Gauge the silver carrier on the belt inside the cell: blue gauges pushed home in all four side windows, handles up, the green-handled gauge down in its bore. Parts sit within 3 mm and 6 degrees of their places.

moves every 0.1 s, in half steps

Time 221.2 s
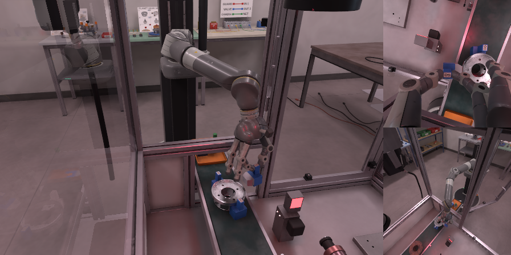C530 R554638426518596478408508461014t500481674i530597676m500518677r470594677e482557518

R500516500499500504500
R502536501496500507500
R502550501498500506500
R500548500
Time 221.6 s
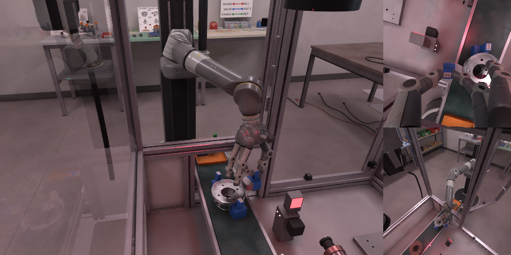C530 R554644426515596477408505461014t500481674i530597676m500518677r470594677e484560518

R497538500
R499522502
R494508498
R487500494
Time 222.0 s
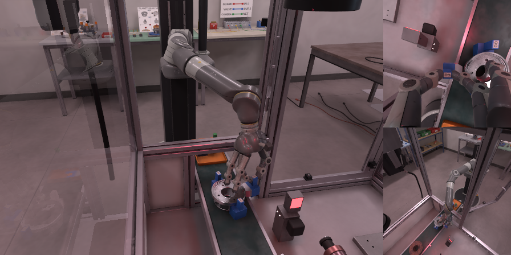C530 R554651425514596477408504461014t500481674i530597676m500518677r470594677e484563518

R482496493
R480496493499500502500
R482500493496502507500
R485504493493502515500
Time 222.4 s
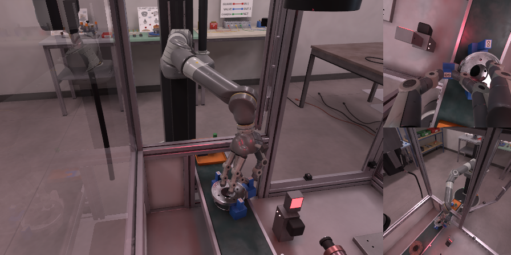C530 R550651424512596476408502462014t500481674i530597676m500518677r470594677e483563518

R487502494494500513500
R484498494
R487498497
R493498499
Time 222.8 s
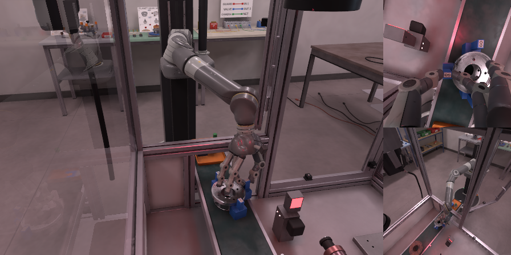C530 R547652423507596473408496462014t500481674i530597676m500518677r470594677e484563518

hold
R498500499
hold
hold
R498502499t500513495m500477490
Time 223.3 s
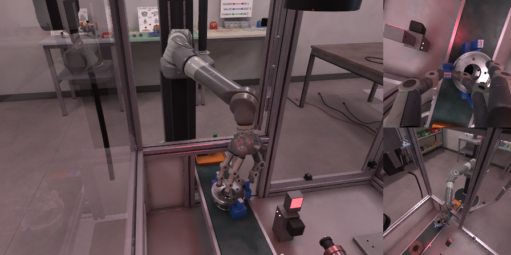C530 R547652422507596473408496462014t500481674i530597676m500518677r470594677e484563518

R500502500t500499500m500499500
Rt500498500m500501500
Rt500498500m500503500
Rt500497500m500503500
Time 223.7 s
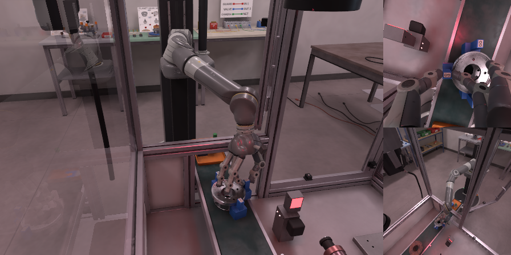C530 R547652422507596473408496462019t500478675i530597676m500520678r470594677e484563518

Rt500496500i500508496m500505500r500509496
Rt500494500i500516490m500505500r500517491
R502496501t500494501i500516490r500517491
R503478503t500497501i500515490r500516489
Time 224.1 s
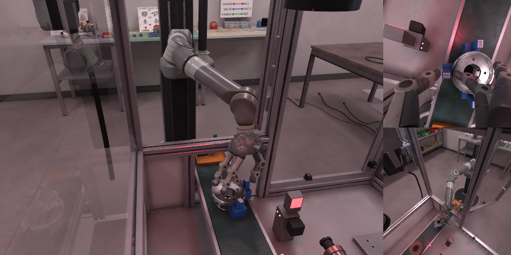C530 R547651423507596473408496462030t500472675i530611667m500525678r470610668e484563518

R501458506502504501500i500514490r500513490
R492440516506520502500i500511491r500511491
R484430531512536502500i500507494r500509493
R474416544517552501500
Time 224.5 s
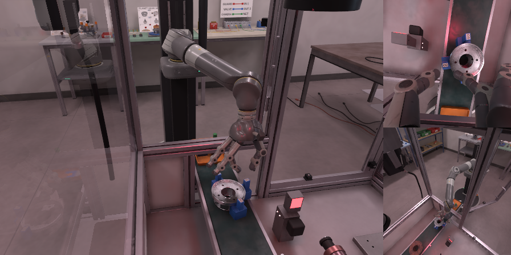C530 R544638428501597478402497480031t500472676i530621660m500526678r470624658e483554519

R467408556523564501500
R457414571525570498500i500505496
R447434586527572496500e456436521
R438460597526572493500i500503497e431442526
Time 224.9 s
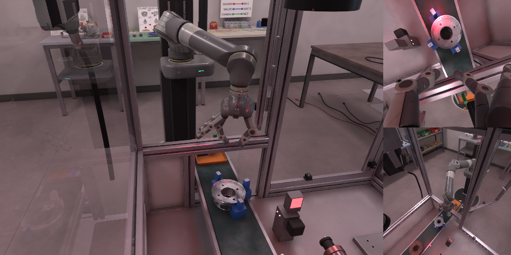C530 R534621444497600495405499533031t500472676i530625657m500526678r470625657e477538523

R436484602525570489500e406456531
R433496606523568485500e393456541
R432500607521568484500e393452554
R436506605518566484500e398454560
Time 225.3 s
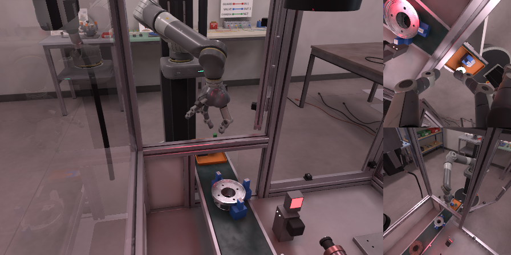C530 R520621467509599507434500575031t500472676i530625657m500526678r470625657e455526533

R441522596515566482500e401464566
R449550580512564479500e397502555
R459576562509560479500e407530540
R475584539508544484500
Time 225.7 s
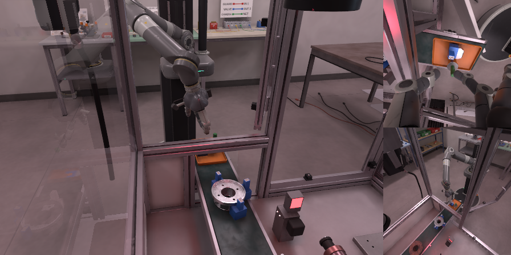C530 R510633483527596506475501597031t500472676i530625657m500526678r470625657e433524545

R488576524505528488500
R497556510502514494500
R496536505
R499516502
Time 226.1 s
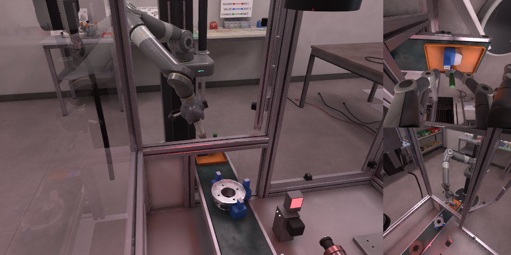C530 R509644485531595505484500599031t500472676i530625657m500526678r470625657e429529545

R500504500
hold
hold
R501516498499500502500
R501532498t500504500m500497500
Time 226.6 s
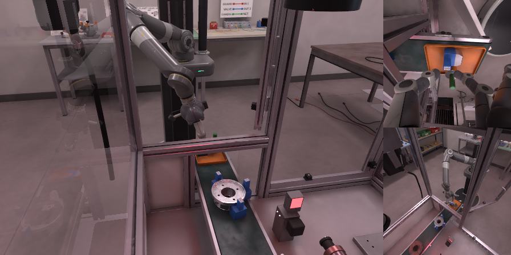C530 R509645485530595505484500599031t500472676i530625657m500526678r470625657e429530544

R501532498500498503500t500512500m500489500
R500522500t500506498i500498502m500491497r500499501
R500510500499500502500t500502500i500500501m500499500r500500499
Rt500503499m500496499
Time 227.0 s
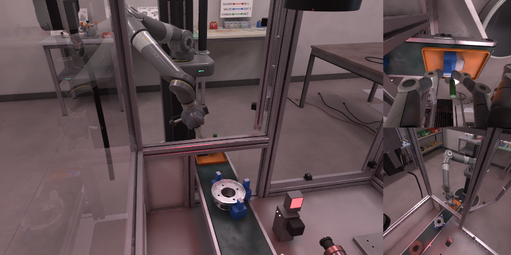C530 R509650485529596505483500599019t500478675i530624657m500520677r470624658e430533542

Rt500514496i500497503m500479493r500498502
Rt500525489i500493506m500463482r500496503
R500500500t500528486i500491508m500458476r500494505
Ri500491507r500492506
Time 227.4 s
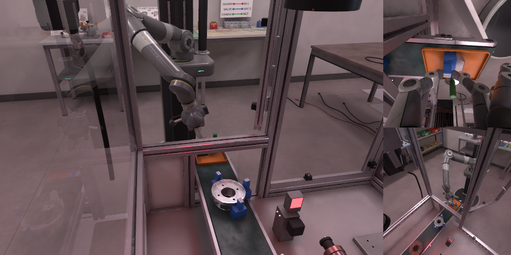C530 R509651485529596505483500599014t500480675i530619662m500518677r470618663e431532542

Rt500527487i500492506r500492506
Ri500494505r500493505
Ri500497502r500493505
hold
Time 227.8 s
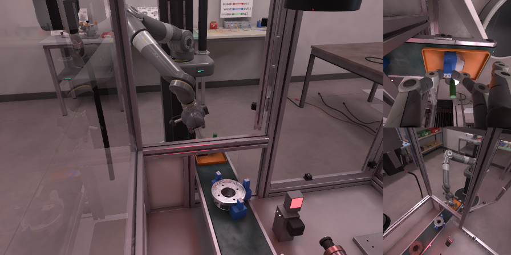C530 R509651485529596505484500599014t500481675i530609670m500518677r470610669e431532542

R500496500i500498501
R500478497i500498501r500500499
R499454494500504500500i500497502r500501499
R500428482498516499500i500496502
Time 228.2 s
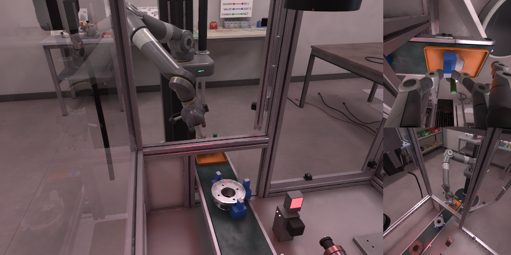C530 R509646484529596504485500599014t500481675i530606671m500518677r470606671e431530543

R499410470497528500500r500495503
R496394461499536502500e504452529
R499386455500540500500i500497501r500495503e493470528
R497386451498542499500i500496502e496476523
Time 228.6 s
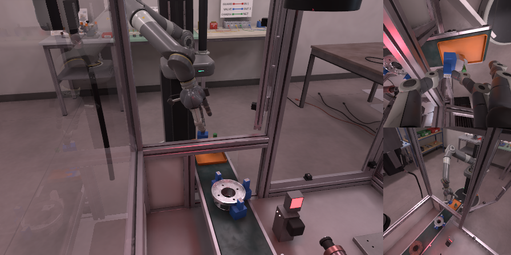C530 R509624476529596495511502599014t500481675i530602673m500518677r470602673e431519550

R498392443497542500500e506476515
R497412425497544500500i500496502r500499500e522486495
R496440405497544500500e531504472
R494476388499544502500e544518453
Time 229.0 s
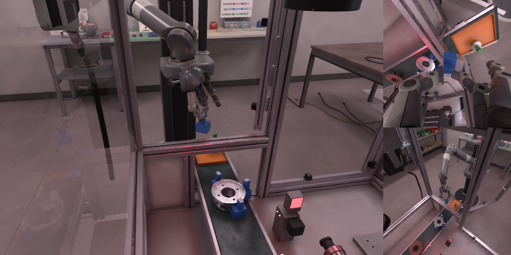C530 R508605459525596484543504590014t500481675i530598675m500518677r470601674e435517549

R495504381497544503500i500498501r500497501e559526442
R496530382496542502500r500496502
R495548387496542502500
R493562393495544503500i500499500r500496502
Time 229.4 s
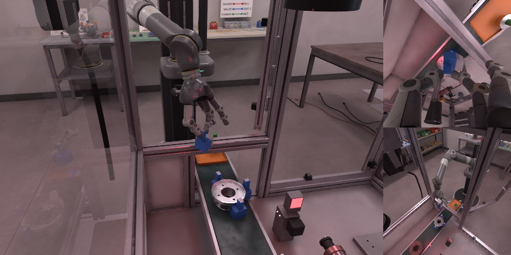C530 R507610434518596477570504572014t500481675i530596676m500518677r470598675e449525535

R495570397495542503500
R497568407495538503500
R496562414495534503500
R495562431495528503500
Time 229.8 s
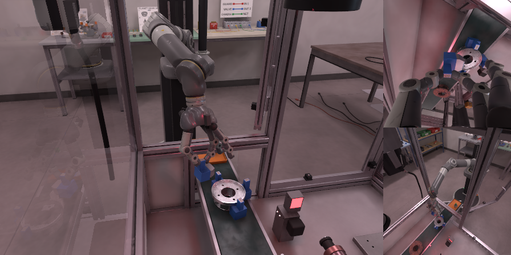C530 R506624412509596472588506548014t500481675i530595676m500518677r470595676e466541523

R497564451496520502500
R497554472496512502500
R499538489
R498520496
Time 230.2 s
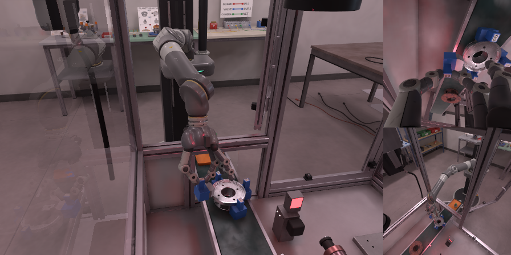C530 R505636405505595470592507538014t500481675i530595676m500518677r470595676e474553519

R500508500
hold
hold
R498516499500496497500
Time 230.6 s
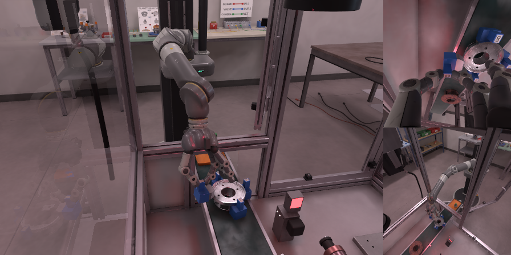C530 R505637405505595470592508539014t500481675i530595676m500518677r470595676e474553519

R498538499499494494500
R498552499
R500548500
R502536501498498499500
